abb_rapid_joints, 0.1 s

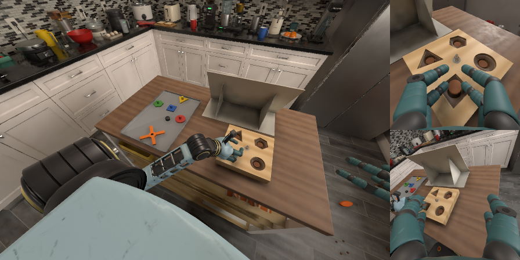R joints -15 60 26 133 -91 55 -87, 463 -239 1113, 64 60 -47, 53 -80 -29, 112, tips 19 -66 131, 19 66 131, -19 66 131, -19 -66 131. L joints -8 19 -24 132 13 -62 93, 456 68 940, 69 -42 -59, -52 -86 0, 21, tips 19 19 131, 19 -18 131, -19 -19 131, -19 19 131. Torso joints 738. Base. Head 35 51. Camera 114 42 1433, 51 36 -78, 57 -82 0
T_ROB_R: MoveAbsJ [-15.3,59.8,25.8,132.9,-91.3,55.1,-87.4], vmax, fine, tool0;
T_ROB_R: g_MoveTo 111.7;
T_ROB_R: Set_thumb [18.6,-65.8,131.2];
T_ROB_R: Set_index [18.6,65.7,131.2];
T_ROB_R: Set_middle [-18.6,65.7,131.2];
T_ROB_R: Set_ring [-18.6,-65.7,131.2];
T_ROB_L: MoveAbsJ [-7.8,18.9,-23.8,131.8,13.1,-61.7,92.7], vmax, fine, tool0;
T_ROB_L: g_MoveTo 20.7;
T_ROB_L: Set_thumb [18.6,18.6,131.0];
T_ROB_L: Set_index [18.6,-18.3,131.0];
T_ROB_L: Set_middle [-18.6,-19.3,131.4];
T_ROB_L: Set_ring [-18.6,19.3,131.4];
Set_torso [738.1];
Set_base [0.0,0.0,0.0];
Set_head [35.1,51.0];

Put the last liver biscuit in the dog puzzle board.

T_ROB_L: MoveAbsJ [-8.9,19.0,-24.0,130.0,12.7,-58.9,92.2], vmax, fine, tool0;
T_ROB_L: g_MoveTo 20.9;
T_ROB_L: Set_thumb [18.6,18.9,131.5];
T_ROB_L: Set_middle [-18.6,-13.6,130.0];
T_ROB_L: Set_ring [-18.6,13.6,130.1];
